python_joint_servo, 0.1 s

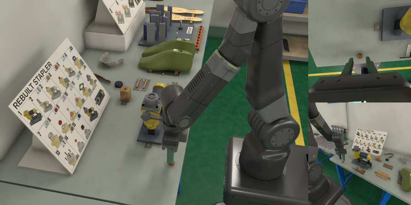R joints -24 24 121 0 35 24, 354 60 848, 0 0 -100, 0 -100 0, 38. Torso joints 403. Base. Camera 261 821 1673, 15 -77 -62, -98 -20 1
arm.servo_j([-0.420, 0.422, 2.118, -0.002, 0.604, 0.426])
arm.gripper.move(0.038)
torso.move(0.403)
base.move(0.000, 0.000, 0.000)

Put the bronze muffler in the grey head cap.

arm.servo_j([-0.417, 0.421, 2.118, 0.000, 0.603, 0.427])
